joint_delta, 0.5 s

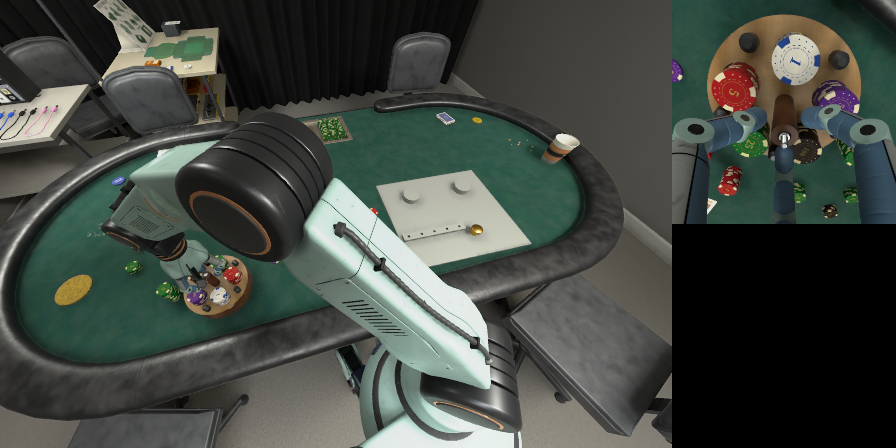R joints -44 37 84 -9 52 -32, 397 396 897, 1 0 -100, 16 99 1, 35, tips 0 -25 147, 22 12 147, -22 13 146. Torso joints 241. Base. Camera 39 179 1477, 51 -25 -83, -44 -90 0

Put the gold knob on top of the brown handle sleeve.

R544395631504468468516t500492500i507504500m493504500 B500500500
